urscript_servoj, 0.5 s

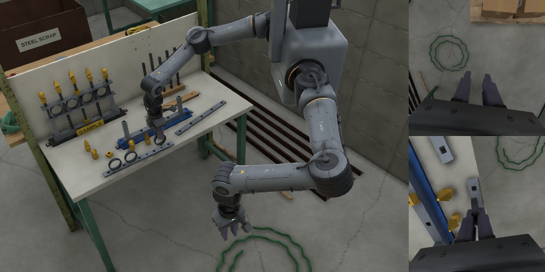R joints 79 13 -113 52 -64 6 103, 590 -160 90, 0 0 -100, -50 87 0, 12. L joints 82 87 -103 113 -71 -8 48, 331 474 175, 0 0 -100, 92 38 0, 26. Torso joints 469. Base. Camera 411 1201 1260, -2 -75 -66, -100 7 -5
servoj([1.3822, 0.2237, -1.9639, 0.9122, -1.1151, 0.1075, 1.8006]) # right
rq_move(224) # right
servoj([1.4302, 1.5165, -1.7981, 1.9788, -1.2336, -0.1463, 0.8311]) # left
rq_move(183) # left
set_torso([0.469])
set_base([0.000, 0.000, 0.0000])

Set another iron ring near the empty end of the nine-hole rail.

servoj([1.3475, 0.1982, -1.9747, 0.8533, -1.0907, 0.1131, 1.7778]) # right
rq_move(255) # right
set_base([0.000, 0.000, -0.0002])
